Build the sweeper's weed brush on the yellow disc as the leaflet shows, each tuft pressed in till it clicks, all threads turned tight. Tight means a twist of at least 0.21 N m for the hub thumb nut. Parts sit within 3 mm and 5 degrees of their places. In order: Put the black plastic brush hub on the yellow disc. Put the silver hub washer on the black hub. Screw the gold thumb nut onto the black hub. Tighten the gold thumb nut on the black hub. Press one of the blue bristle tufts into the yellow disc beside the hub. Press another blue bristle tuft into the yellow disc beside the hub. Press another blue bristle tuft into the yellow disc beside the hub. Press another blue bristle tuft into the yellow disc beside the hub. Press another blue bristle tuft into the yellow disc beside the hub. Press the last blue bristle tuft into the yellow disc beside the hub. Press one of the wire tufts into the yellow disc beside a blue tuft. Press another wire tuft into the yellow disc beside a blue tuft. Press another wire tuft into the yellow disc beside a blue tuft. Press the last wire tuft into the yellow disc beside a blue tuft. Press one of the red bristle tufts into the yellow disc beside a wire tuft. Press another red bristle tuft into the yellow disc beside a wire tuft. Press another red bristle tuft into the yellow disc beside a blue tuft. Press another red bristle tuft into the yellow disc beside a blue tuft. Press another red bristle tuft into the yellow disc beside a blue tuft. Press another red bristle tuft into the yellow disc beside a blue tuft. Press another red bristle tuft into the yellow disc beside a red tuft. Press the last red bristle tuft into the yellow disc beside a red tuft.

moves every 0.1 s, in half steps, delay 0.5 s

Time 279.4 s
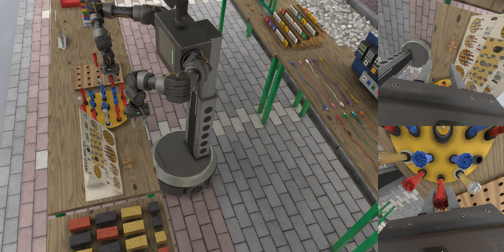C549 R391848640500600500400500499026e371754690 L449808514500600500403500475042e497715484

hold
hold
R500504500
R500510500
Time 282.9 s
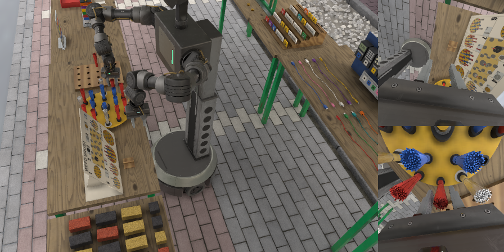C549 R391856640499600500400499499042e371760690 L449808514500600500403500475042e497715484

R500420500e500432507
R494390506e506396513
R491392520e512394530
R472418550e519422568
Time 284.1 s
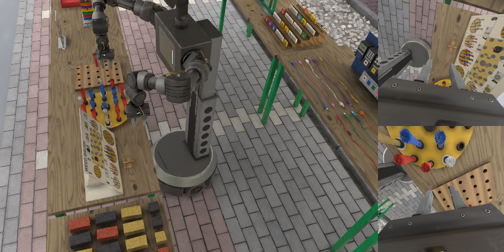C549 R379833659500600499400500499042e377740715 L449808514500600500403500475042e496715484

R437514607e538512557
R437512607
R438512604
R439520603
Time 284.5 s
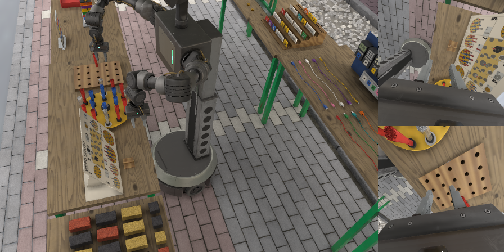C549 R368835680500600499400500499042e386744734 L449808514500600500403500475042e496715484

R442530597
R456544574
R472552543
R489544516
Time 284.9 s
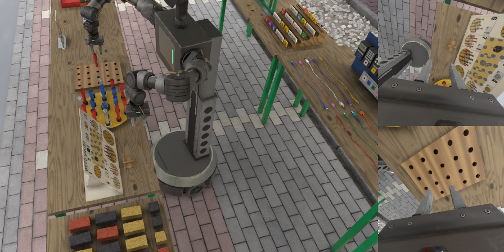C549 R357837699500600499400500499042e392746742 L449808514500600500403500475042e496714484

R497528502
R501512497
hold
hold
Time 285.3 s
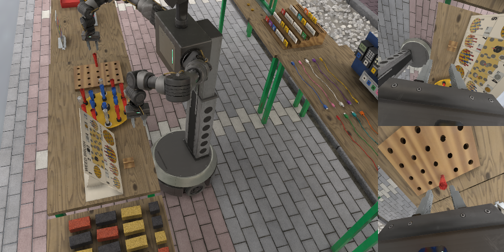C549 R347846717500600499400500499042e394751746 L449808514500600500403500475042e496714484

hold
R500530500
R501558497e489534490
R502574499e486538485
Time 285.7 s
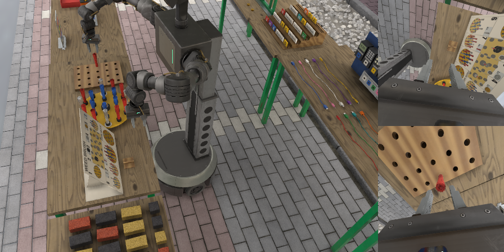C549 R347849717500600500400500499042e393752745 L449808514500600500403500475042e496714484

R500566500
R500548500
R500528500
R500512500
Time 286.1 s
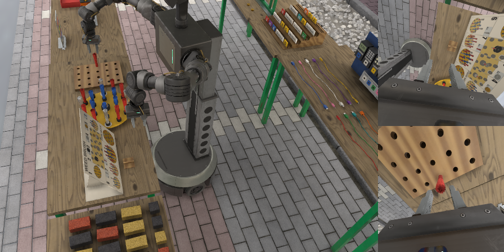C549 R347855717500600500400500499042e392755744 L449808514500600500403500475042e496715484

hold
hold
R500500500500500500471
hold
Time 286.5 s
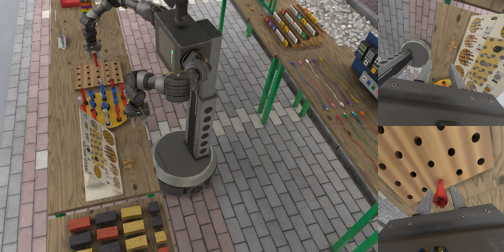C549 R347865717500600500400500499042e391760741 L449808514500600500403500475042e496715484

hold
hold
hold
hold
hold
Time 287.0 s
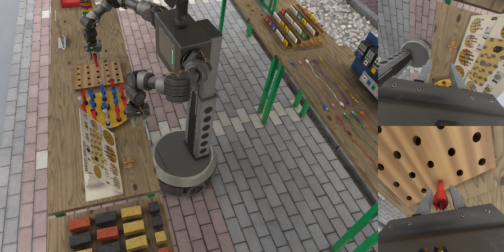C549 R347866717500600500400500499041e391760741 L449808514500600500403500475042e496715484

hold
R501458494
R504420483
R507406451
R513420419
R514442393
R513460381e462478446
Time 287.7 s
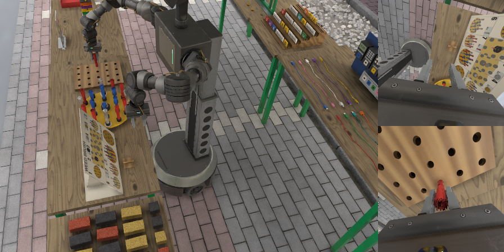C549 R347865717500600500400500499026e391759742 L449808514500600500403500475042e496715484

R516474377e456478433
R517480376
R519484378
R517484376
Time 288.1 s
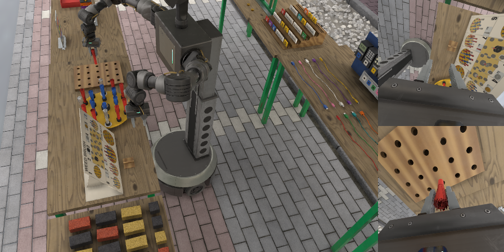C549 R348849706499600500400499499026e390753740 L449808514500600500403500475042e496715484

R517482376
R518484374
R517486376e471478396
R517486376e476470385
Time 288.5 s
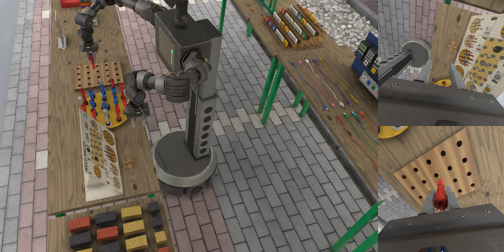C549 R351844682500600500400500499026e381750726 L449808514500600500403500475042e496714484

R517494379e482482384
R518510385e488502392
R512536420
R504552457
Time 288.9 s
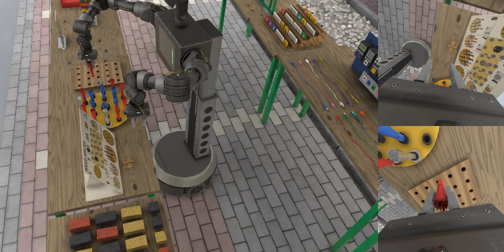C549 R354841657500600500400500499026e374748707 L449808514500600500403500475042e496714484

R500548488
R500528500
R501512502
hold
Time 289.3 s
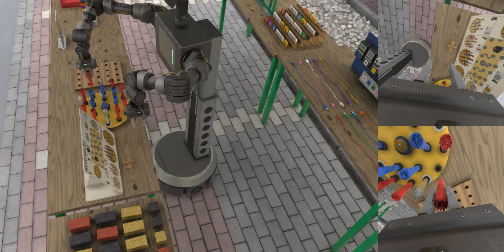C549 R357841634500600500400500499026e371748686 L449808514500600500403500475042e496715484

hold
R500500500
hold
hold
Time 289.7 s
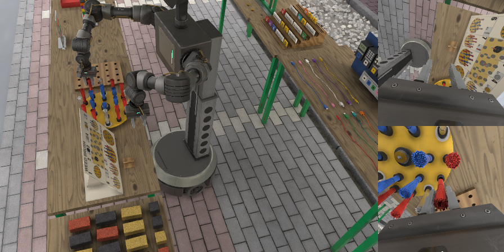C549 R357849631500600500400500499026e370752684 L449808514500600500403500475042e496715484

hold
R499504498
R499510498
R497518499
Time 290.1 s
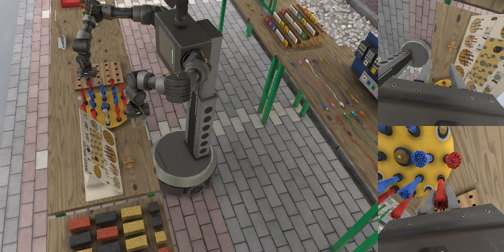C549 R358849631500600500400500499026e370752684 L449808514500600500403500475042e496715484

R498520501
R498522501
R500520500
hold
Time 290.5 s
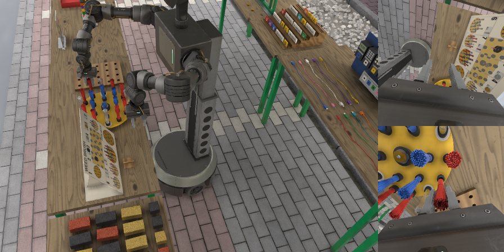C549 R357850631500600500400500499026e370753683 L449808514500600500403500475042e496715484

hold
R500500500
hold
R501500502
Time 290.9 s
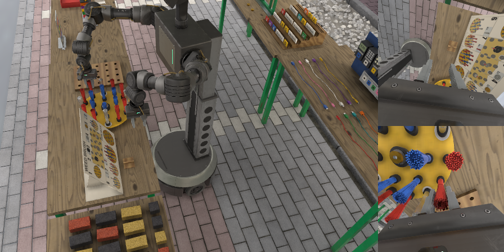C549 R357854631500600500400500499026e370756683 L449808514500600500403500475042e496715484

R501506502
R500520500
R500530500
R500530500
R500536500
R498538501
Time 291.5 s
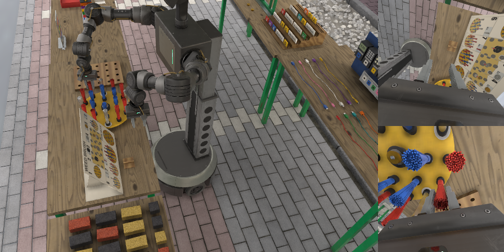C549 R357855631500600500400500499026e370757683 L449808514500600500403500475042e496715484

R498532501
R499518503
R499508503
R498500501
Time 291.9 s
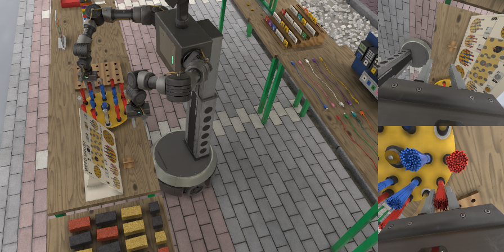C549 R357857631499600499400499499026e370758682 L450807514500600500403500475042e496714484

R498496501
hold
hold
hold
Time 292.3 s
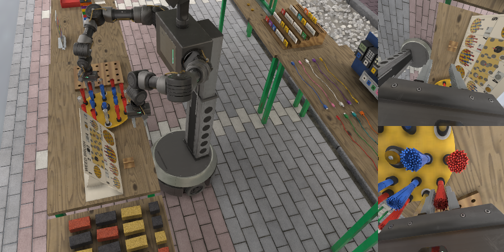C549 R357857631499600499400499499026e370758683 L449808514500600500403500475042e496715484

R499496498501500497516
hold
hold
hold
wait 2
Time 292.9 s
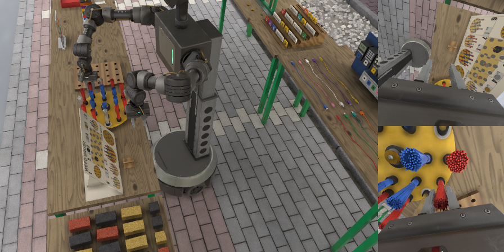C549 R357857631499600500400499499026e370758683 L449808514500600500403500475042e497715484

R501464502e500470504
R502426503e500444512
R508396505e503428517
R520394509e506428522
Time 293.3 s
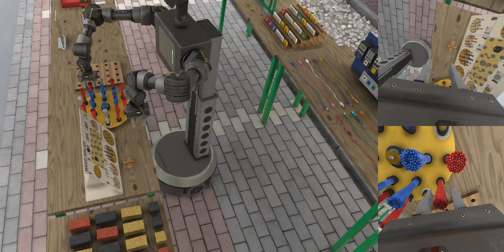C549 R357856630500600500400500499042e370758683 L449808514500600500403500475042e496715484

R534398517e512416528
R548400524e516418533
R565414533e520420540
R576426540e523428545
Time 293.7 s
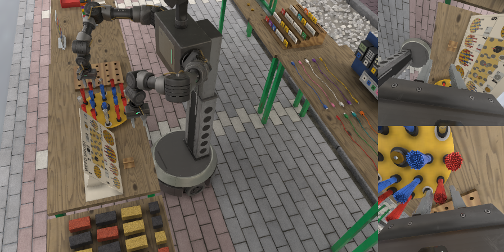C549 R357847631500600500400500499042e371749685 L449808514500600500403500475042e496714484

R587438545e523442545
R589450546e520458544
R575480538
R555508527
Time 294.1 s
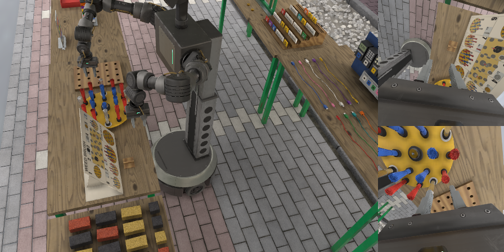C549 R365827634500600500400500499042e373733691 L449808514500600500403500475042e496715484

R530518514
hold
hold
hold
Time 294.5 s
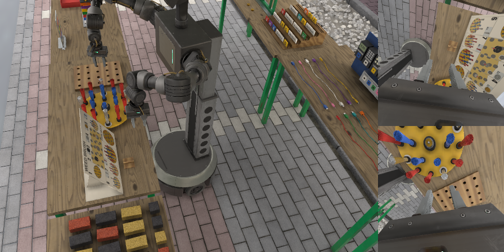C549 R381815642499600500400499499042e377724700 L449808514500600500403500475042e496714484

hold
hold
hold
hold
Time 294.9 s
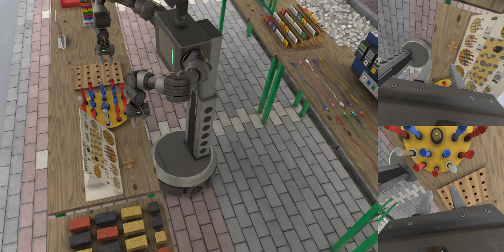C549 R386818645500600500400500499042e377726701 L449808514500600500403500475042e496715484

hold
hold
hold
hold
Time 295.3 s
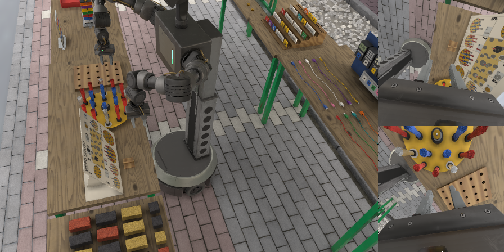C549 R386818645500600500400500499042e377726701 L449808514500600500403500475042e496714484

hold
hold
hold
hold
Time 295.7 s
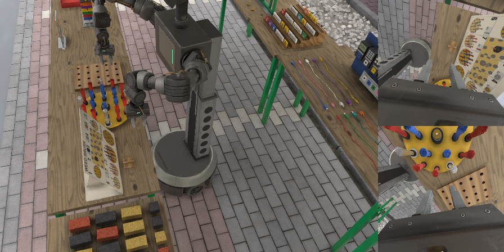C549 R386818645500600500400500499042e377726701 L449808514500600500403500475042e496714484

hold
hold
hold
hold
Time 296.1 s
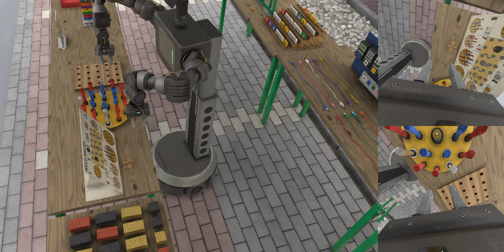C549 R386818645500600500400500499042e377726701 L449808514500600500403500475042e496715484

done
